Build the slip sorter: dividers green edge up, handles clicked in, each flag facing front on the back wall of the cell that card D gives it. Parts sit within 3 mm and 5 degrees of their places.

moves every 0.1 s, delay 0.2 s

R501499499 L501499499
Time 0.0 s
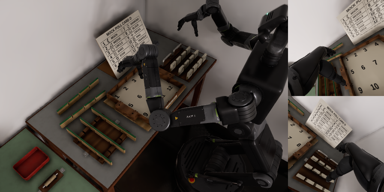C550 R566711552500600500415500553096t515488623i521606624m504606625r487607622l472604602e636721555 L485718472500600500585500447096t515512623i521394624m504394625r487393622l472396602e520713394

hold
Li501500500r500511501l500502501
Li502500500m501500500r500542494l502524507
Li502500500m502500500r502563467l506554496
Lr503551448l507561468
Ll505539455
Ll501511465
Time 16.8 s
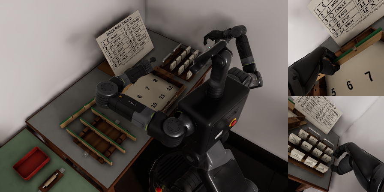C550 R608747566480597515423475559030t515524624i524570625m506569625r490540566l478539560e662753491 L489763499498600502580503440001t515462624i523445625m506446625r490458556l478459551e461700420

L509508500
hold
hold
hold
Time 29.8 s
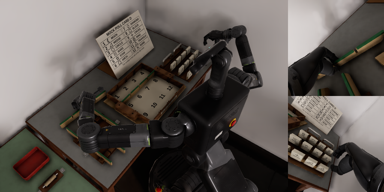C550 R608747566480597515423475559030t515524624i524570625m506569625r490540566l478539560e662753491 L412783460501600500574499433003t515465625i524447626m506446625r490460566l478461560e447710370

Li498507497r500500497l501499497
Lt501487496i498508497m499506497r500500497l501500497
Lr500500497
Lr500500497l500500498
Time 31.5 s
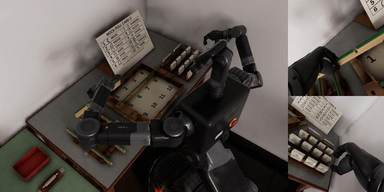C550 R608747566480597515423475559030t515524624i524570625m506569625r490540566l478539560e662753491 L444764467499600501576501435001t515463624i524447626m506446625r490458556l478458551e446703374

L555497511500498501500e503500535
L556497511e505500539
L556498511500499500500e508500542
L556499511500499500500e511500545
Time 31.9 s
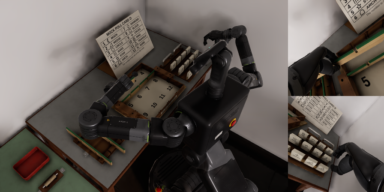C550 R608747566480597515423475559030t515524624i524570625m506569625r490540566l478539560e662753491 L464763471498600501578502437001t515463624i524447626m506446625r489458556l478458551e447703387

L555498511e514501546
L555498510500499500500e519502549
L555498510500498500500e523502550
L555499511e526503550
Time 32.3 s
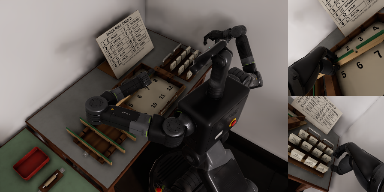C550 R608747566480597515423475559030t515524624i524570625m506569625r490540566l478539560e662753491 L489763477498600502579503438001t515463624i524447626m506446625r489458556l478458551e453703406

L551500510501499500500i497509496r500499500e529505546
L546502508500499500500e528506540
L534504506
L521508503
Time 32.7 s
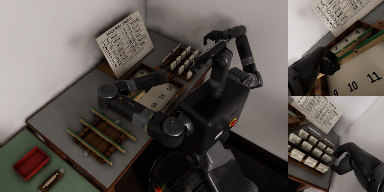C550 R608747566480597515423475559030t515524624i524570625m506569625r490540566l478539560e662753491 L509763481497600502580503440001t515463624i524447626m506446625r490457556l478458551e463705424

L509508501
hold
hold
hold
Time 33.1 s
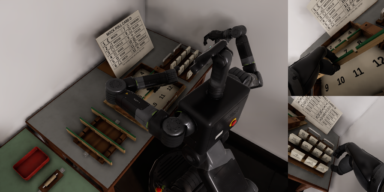C550 R608747566480597515423475559030t515524624i524570625m506569625r490540566l478539560e662753491 L515766483497600502580503440001t515463624i524447626m506446625r490457556l478458551e468707429

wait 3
L500500499500499500500
L500501500499498501500
L500502500498497501500t503487495i498508497
L500503500
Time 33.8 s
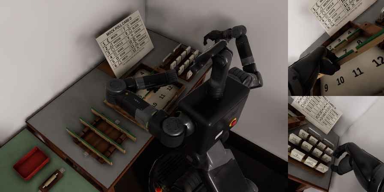C550 R608747566480597515423475559030t515524624i524570625m506569625r490540566l478539560e662753491 L515766483498600502580503441001t515463624i524447626m506446625r490457556l478458551e468707429

L500505499
L500506499
L500505499
L500504498
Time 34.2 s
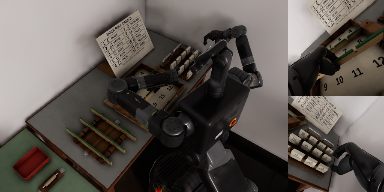C550 R608747566480597515423475559030t515524624i524570625m506569625r490540566l478539560e662753491 L515768483497600500582503442001t516463624i524447626m506446625r490457556l478458551e469709430

L500504498
L498504499
L499499499500500500500
hold
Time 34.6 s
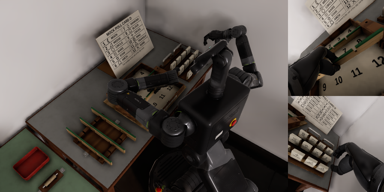C550 R608747566480597515423475559030t515524624i524570625m506569625r490540566l478539560e662753491 L515769483497600500582503442001t516463624i524447626m506446625r490457556l478458551e469709430

hold
hold
Lt501487496
hold
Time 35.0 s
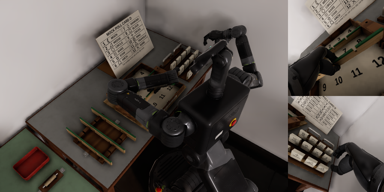C550 R608747566480597515423475559030t515524624i524570625m506569625r490540566l478539560e662753491 L515769483496600500582503442001t516463624i524447626m506446625r490457556l478458551e469709430

L500497499
L500494499
L499491499
L499490499
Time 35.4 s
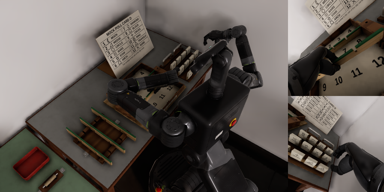C550 R608747566480597515423475559030t515524624i524570625m506569625r490540566l478539560e662753491 L515768483496600500582503442001t516463624i523447626m506446625r490457556l478458551e469709430

L499492499
hold
L500498499
hold
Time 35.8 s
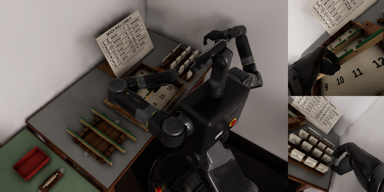C550 R608747566480597515423475559030t515524624i524570625m506569625r490540566l478539560e662753491 L515766483496600500582503442001t516463624i523447626m506446625r490457556l478458551e469707430

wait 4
L499500499500501500500
L499502498499502500500
L499504498498503500500
L500505499
L500505499
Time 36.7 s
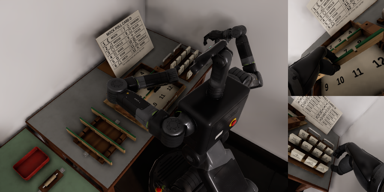C550 R608747566480597515423475559030t515524624i524570625m506569625r490540566l478539560e662753491 L515766483496600499581503441001t516463624i523447626m506446625r490457556l478458551e468708430

L500505499
L500504499t500487496
L500503498
L500503499
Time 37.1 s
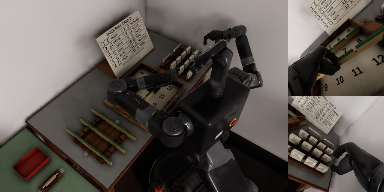C550 R608747566480597515423475559030t515524624i524570625m506569625r490540566l478539560e662753491 L515769483496600498580502440001t515463624i523447626m506446625r490457556l478458551e469709430

L498502500
L498502500
L500501498
L501502498
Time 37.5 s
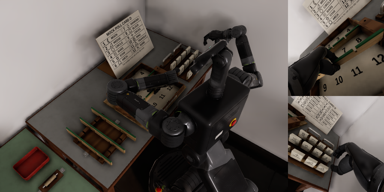C550 R608747566480597515423475559030t515524624i524570625m506569625r490540566l478539560e662753491 L515770483496600498580502440001t515463624i523447626m506446625r490457556l478458551e469710430

hold
L499501499
hold
hold
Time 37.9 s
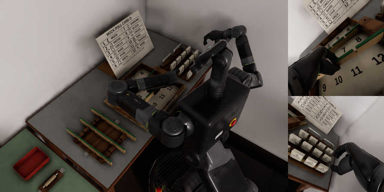C550 R608747566480597515423475559030t515524624i524570625m506569625r490540566l478539560e662753491 L515771483496600498580502440001t515463624i523447626m506446625r490457556l478458551e469710430

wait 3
L500500500
L500502500500500499500
L500503499
L499504499
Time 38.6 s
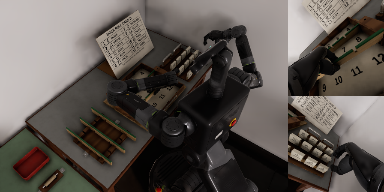C550 R608747566480597515423475559030t515524624i524570625m506569625r490540566l478539560e662753491 L515771483497600498580502440001t515463624i523447626m506446625r490457556l478458551e469711430

L500504499
L500505499
L500505499e502500502
L500505499
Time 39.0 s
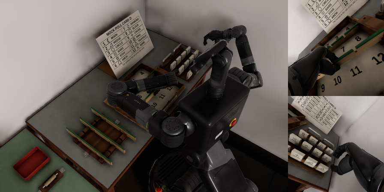C550 R608747566480597515423475559030t515524624i524570625m506569625r490540566l478539560e662753491 L515773483497600498580501440001t515463624i523447626m506446625r490457556l478458551e469712429

L500504499
L500505499
L499505499
L499505499
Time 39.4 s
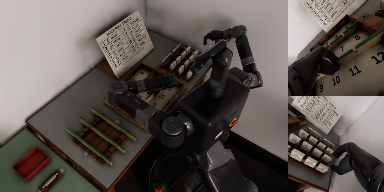C550 R608747566480597515423475559030t515524624i524570625m506569625r490540566l478539560e662753491 L515776483497600498580501440001t515463624i523447626m506446625r490457556l478458551e469713430

L499504499
L500504499
L500504499
L500505499
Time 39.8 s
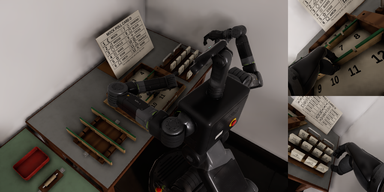C550 R608747566480597515423475559030t515524624i524570625m506569625r490540566l478539560e662753491 L515778483497600498580501440001t515463624i523447626m506446625r490457556l478458551e469714430

L500504499
hold
hold
Lt500494498i499504498m500503498
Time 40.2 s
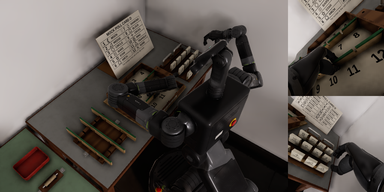C550 R608747566480597515423475559030t515524624i524570625m506569625r490540566l478539560e662753491 L515779483497600499580501440001t515463624i523447626m506446625r490457556l478458551e469715430

Lt500501500i500501500m500501500
Li500499500m500499500
Lt500501500i500498500m500498500
Lt500502500i500498500m500497500
Lt500503500i500497500m500497500
Lt500506500i500493500m500495500r500502503l500501503
Lr500503504
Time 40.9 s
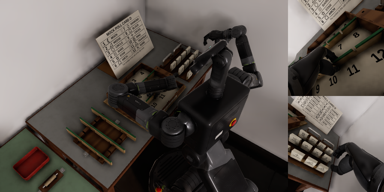C550 R608747566480597515423475559030t515524624i524570625m506569625r490540566l478539560e662753491 L515780483497600498580501440006t515465625i524444626m506443625r490457556l478458551e469715430

Lt500505500i500496500r500502506l501502506
Lt500501500m500498501
L499493499t500502500i500497500m500496501l500500503
L499481499r500500502l500500502
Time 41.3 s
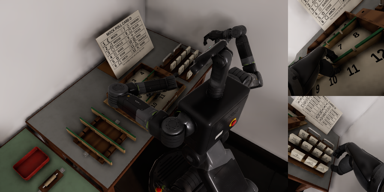C550 R608747566480597515423475559030t515524624i524570625m506569625r490540566l478539560e662753491 L515780483497600498580501440018t515471624i524438626m506439625r490460562l478461556e469715430

L499465499t500501500r500500502e498479500
L498451498t500499500r500500502l501501502e497471499
L493447494t500501500i500498500m500498500r500500502e492468493
L487452488500503500500e488463485
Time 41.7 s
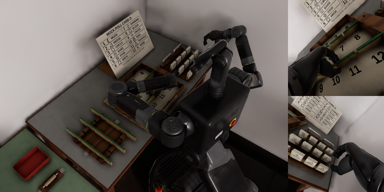C550 R608747566480597515423475559030t515524624i524570625m506569625r490540566l478539560e662753491 L515771483497600499580501440022t515472624i524435626m506435626r490460564l478461558e468708429

L482463484500508499500e482462474
L481474484500514499500e479472467
L481485483499519499500
L480490482499521500500
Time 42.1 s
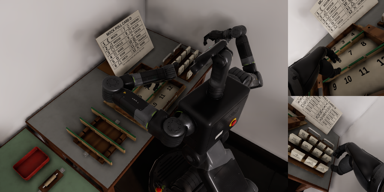C550 R608747566480597515423475559030t515524624i524570625m506569625r490540566l478539560e662753491 L510753478498600499576501435024t515473624i524433626m506434626r490460566l479461559e461695420

L478494480500521500500e475506452
L475496479500521499500
L474499477500521499500
L473498477500520499500
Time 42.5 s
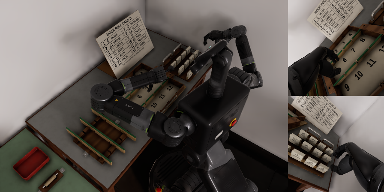C550 R608747566480597515423475559030t515524624i524570625m506569625r490540566l478539560e662754491 L502750471497600499554501416024t515473624i524433626m506434626r490460566l479461560e451696400

L473499476500521500500
L472499476500521500500
L473500476500521499500
L472500476500521499500e503504443
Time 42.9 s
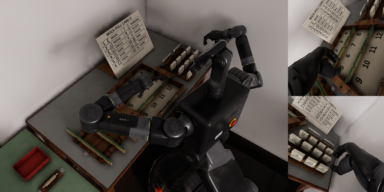C550 R608747566480597515423475558030t515524624i524570625m506569625r490540566l478539560e662753491 L491750462498600499528500404024t515473624i524433626m506434626r490460566l479461560e447699376

L472500476500521499500e506502447
L472499477500521500500
L472499477500521500500
L472500477500521500500
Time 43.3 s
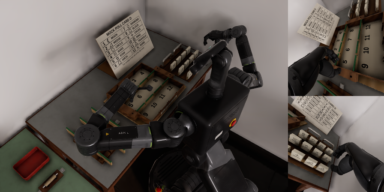C550 R608747566480597515423475559030t515524624i524570625m506569625r490540566l478539560e662753491 L479750452499600500496500400024t515473624i524433626m506434626r490460566l479461560e449700355

L473501477500521499500
L475502479500521499500
L476504480500521500500
L478506482500522500500
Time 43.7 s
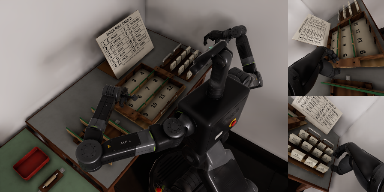C550 R608747566480597515423475559030t515524624i524570625m506569625r490540566l478539560e662753491 L470750444500600500472500404024t515473624i524433626m506434626r490460566l479461560e452703343

L480510483500520500500
L481514484500518500500
L483522486500512500500
L486530488499507500500
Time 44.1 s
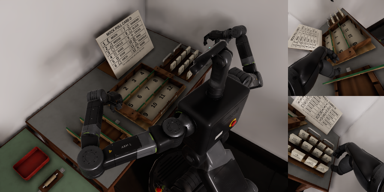C550 R608747566480597515423475559030t515524624i524570625m506569625r490540566l478539560e662753491 L461754436500600501444500417024t515473624i524433626m506434626r490460566l479461560e453705341

L490532491499502500500
L494527495
L498517499
L500508500
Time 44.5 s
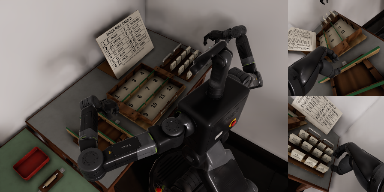C550 R608747566480597515423475559030t515524624i524570625m506569625r490540566l478539560e662753491 L457765432500600500440500420024t515473624i524433626m506434626r490460566l479461560e454707340

hold
hold
hold
hold
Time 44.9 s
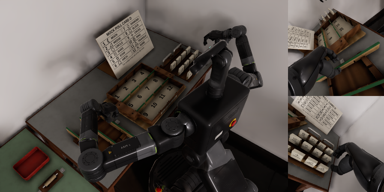C550 R608747566480597515423475559030t515524624i524570625m506569625r490540566l478539560e662753491 L457768432500600500440500420024t515473624i524433626m506434626r490460566l479461560e454708340

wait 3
L499499501
hold
hold
L500500500
hold
hold
L500508500t500499500i500501500m500501500
L500518501e498500505
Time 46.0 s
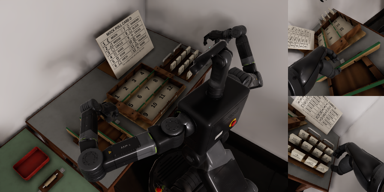C550 R608747566480597515423475559030t515524624i524570625m506569625r490540566l478539560e662753491 L457768432500600500440500420024t515473624i524433626m506434626r490460566l479461560e453708340

L500526501
L500527501
L500524499
L499519499
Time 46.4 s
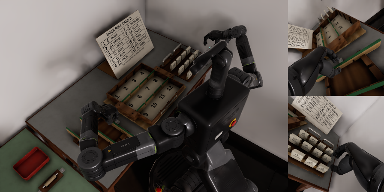C550 R608747566480597515423475559030t515524624i524570625m506569625r490540566l478539560e662753491 L457775433500600500440500420023t515472624i524434626m506435626r490460566l479461560e453709342

L499509500
L500503500
hold
Lt500497500i500504500m500504500
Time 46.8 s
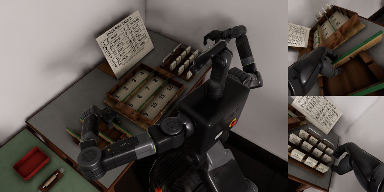C550 R608747566480597515423475559030t515524624i524570625m506569625r490540566l478539560e662753491 L457781433500600500440500420023t515472624i524434626m506435626r490460566l479461560e452710343

Lt500495500i500507500m500506500
Lt500495500m500506500
Lt500495500i500507500m500506500
Lt500495500i500507500m500506500
Lt500495500i500507500m500506500
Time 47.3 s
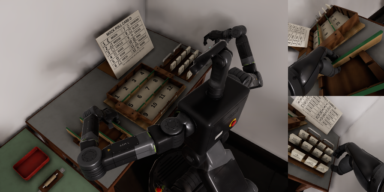C550 R608747566480597515423475559030t515524624i524570625m506569625r490540566l478539560e662753491 L457781433500600500440500420012t515467625i524441626m506440626r490460566l479461560e452710343

Lt500495500i500506499m500506499
Lt500497499i500504499m500502499
Lt501492497i499505498m500503498r500500499l500500499
Lt502487495i498506497m500505497r500500497l501500497
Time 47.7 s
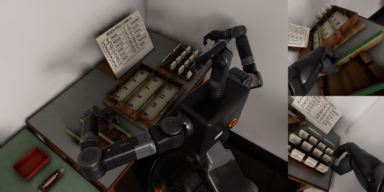C550 R608747566480597515423475559030t515524624i524570625m506569625r490540566l478539560e662753491 L457781433500600500440500420003t515464625i524447626m506446626r490460566l479461560e452710343

Lt502486495i498507497m500505497
Lt501486495i498508497m499506497r500500497
Lr500500497l501500497
Lt501487496
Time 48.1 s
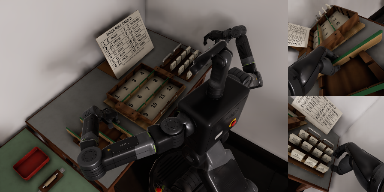C550 R608747566480597515423475559030t515524624i524570625m506569625r490540566l478539560e662753491 L457781433500600500440500420001t515463624i524446626m506446625r490460563l479461557e452710343

Lr500500497
Lr500499497l500500498
L500493500
L500481500
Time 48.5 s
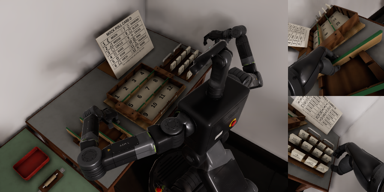C550 R608747566480597515423475559030t515524624i524570625m506569625r490540566l478539560e662753491 L457781433500600500440500420001t515463624i524447626m506446625r490459559l479461553e452710343

L502466503i497509497m500506497r500499498l500499499
L507454509
L515453519
L525462531r500499499l500499499e491490524
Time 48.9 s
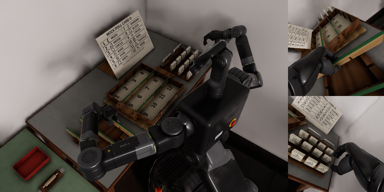C550 R608747566480597515423475558030t515524624i524570625m506569625r490540566l478539560e662753491 L459767435500600500440500420001t514463624i523447626m506446625r490458557l479460552e453708342

L533476540500501499500e488490536
L536488546
L538496547501500499500
L538498547
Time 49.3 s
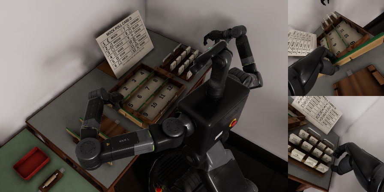C550 R608747566480597515423475559030t515524624i524570625m506569625r490540566l478539560e662754491 L471759451501600500439500421001t514463624i523447626m506446625r490458556l478459551e449704355

L538498546
L537499546e499495554
L538499546501500499500e503494555
L538499546e507495556
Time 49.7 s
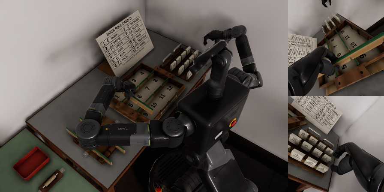C550 R608747566480597515423475559030t515524624i524570625m506569625r490540566l478539560e662753491 L485759468501600500439501420001t514463624i523447626m506446625r490458556l478459551e446704376

L538499546e510497553
L537500545502499500500e514497553
L538500546e518498553
L537501545e522500552
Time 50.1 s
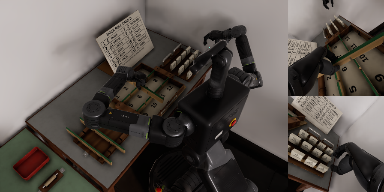C550 R608747566480597515423475559030t515524624i524570625m506569625r490540566l478539560e662753491 L500759487502600501440502420001t514463624i523447626m506446625r490458556l478459551e450702398

L535504543501500499500e524503549
L530510537e524507542
L521516526e518510529
L511516514
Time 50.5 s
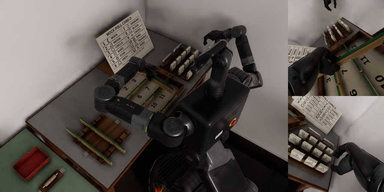C550 R608747566480597515423475559030t515524624i524570625m506569625r490540566l478539560e662753491 L515762506502600501440503420001t514463624i523447626m506446625r490458556l478459551e459703418

L503513504
L500506499
L500501498501500500500
hold
